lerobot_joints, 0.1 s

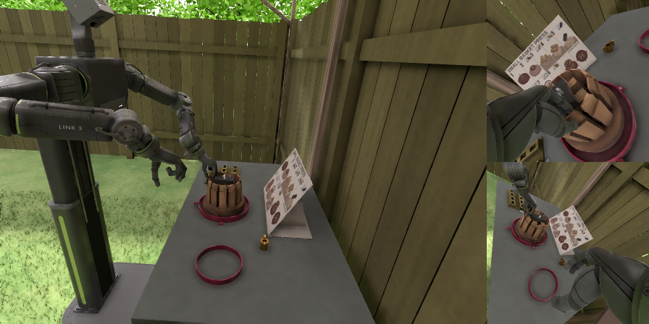R joints 93 90 -104 119 95 -44 -16, 433 -331 370, 0 1 -100, 76 65 1, 50, tips 13 8 105, 20 70 105, 5 71 105, -8 33 55, -17 32 50. L joints 58 37 -100 102 16 -62 91, 486 108 163, 0 -2 -100, -100 2 0, 4, tips 13 -31 105, 20 -48 105, 5 -48 105, -8 -35 50, -18 -34 46. Torso joints 923. Base. Camera 652 -977 715, -1 92 -39, 100 3 5
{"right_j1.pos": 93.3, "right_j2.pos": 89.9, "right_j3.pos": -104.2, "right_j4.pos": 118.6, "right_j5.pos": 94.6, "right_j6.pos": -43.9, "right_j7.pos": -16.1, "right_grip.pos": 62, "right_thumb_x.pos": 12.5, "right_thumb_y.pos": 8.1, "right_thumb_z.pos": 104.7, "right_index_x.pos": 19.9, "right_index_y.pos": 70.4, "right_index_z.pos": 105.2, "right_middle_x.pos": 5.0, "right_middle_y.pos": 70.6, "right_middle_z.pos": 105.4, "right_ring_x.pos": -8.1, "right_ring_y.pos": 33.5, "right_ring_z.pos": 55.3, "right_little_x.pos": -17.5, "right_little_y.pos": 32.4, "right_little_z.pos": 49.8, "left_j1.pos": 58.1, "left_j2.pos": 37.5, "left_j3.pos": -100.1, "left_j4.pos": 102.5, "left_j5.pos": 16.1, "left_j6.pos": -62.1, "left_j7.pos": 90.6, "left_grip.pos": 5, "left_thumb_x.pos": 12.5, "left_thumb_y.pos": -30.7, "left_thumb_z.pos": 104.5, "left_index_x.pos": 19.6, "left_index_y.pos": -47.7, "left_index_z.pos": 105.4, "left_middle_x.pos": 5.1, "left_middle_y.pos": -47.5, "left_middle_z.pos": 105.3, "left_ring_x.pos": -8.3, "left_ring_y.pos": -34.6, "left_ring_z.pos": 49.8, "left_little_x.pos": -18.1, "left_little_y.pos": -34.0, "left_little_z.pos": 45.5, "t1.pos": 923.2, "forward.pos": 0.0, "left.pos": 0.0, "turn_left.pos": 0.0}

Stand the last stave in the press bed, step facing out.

{"right_j1.pos": 93.3, "right_j2.pos": 89.8, "right_j3.pos": -104.2, "right_j4.pos": 118.5, "right_j5.pos": 94.6, "right_j6.pos": -43.9, "right_j7.pos": -16.1, "right_grip.pos": 62, "right_thumb_x.pos": 12.5, "right_thumb_y.pos": 8.3, "right_thumb_z.pos": 104.7, "right_index_x.pos": 19.9, "right_index_y.pos": 70.6, "right_index_z.pos": 105.2, "right_middle_x.pos": 4.9, "right_middle_y.pos": 70.4, "right_middle_z.pos": 105.4, "right_ring_x.pos": -8.1, "right_ring_y.pos": 33.5, "right_ring_z.pos": 55.5, "right_little_x.pos": -18.1, "right_little_y.pos": 32.4, "right_little_z.pos": 49.2, "left_j1.pos": 57.2, "left_j2.pos": 36.9, "left_j3.pos": -100.1, "left_j4.pos": 101.1, "left_j5.pos": 15.3, "left_j6.pos": -61.4, "left_j7.pos": 90.9, "left_grip.pos": 0, "left_thumb_x.pos": 13.6, "left_thumb_y.pos": -38.0, "left_thumb_z.pos": 102.2, "left_index_x.pos": 19.2, "left_index_y.pos": -43.9, "left_index_z.pos": 103.7, "left_middle_x.pos": 4.9, "left_middle_y.pos": -43.7, "left_middle_z.pos": 103.7, "left_ring_x.pos": -8.4, "left_ring_y.pos": -34.3, "left_ring_z.pos": 50.4, "left_little_x.pos": -17.8, "left_little_y.pos": -34.0, "left_little_z.pos": 45.6, "t1.pos": 923.3, "forward.pos": -0.1, "left.pos": 0.0, "turn_left.pos": 0.0}
